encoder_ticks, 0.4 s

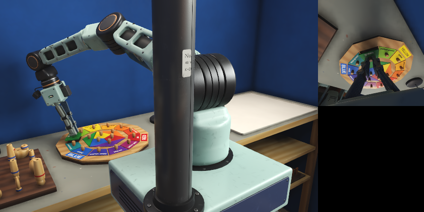R joints 4 73 48 51 -56 88 158, 633 96 59, -16 -26 -95, 85 -53 0, 12. Torso joints 360. Base. Camera -354 332 448, 80 -51 -30, -54 -84 -2
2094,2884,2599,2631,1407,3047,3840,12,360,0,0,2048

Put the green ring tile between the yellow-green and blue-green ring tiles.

2082,2900,2591,2607,1406,3049,3832,0,360,0,0,2048
